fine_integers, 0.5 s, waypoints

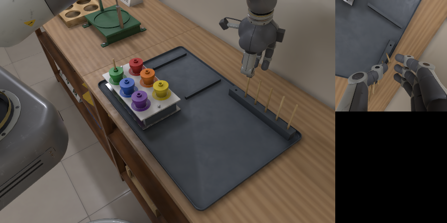R 704 -160 165, 19 3 -98, 97 16 19, 15, tips 0 -21 176, 30 18 178, 0 18 178, -30 19 178. Camera 50 -412 690, 50 47 -73, 63 -77 -6
70431,-16050,16482,19481,22917,2223,1540,0,-2065,17585,3035,1847,17804,0,1805,17804,-3034,1886,17782

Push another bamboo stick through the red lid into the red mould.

70324,-15486,13366,19442,22854,2261,1514,0,-2004,17574,3034,1822,17808,0,1817,17799,-3034,1897,17777
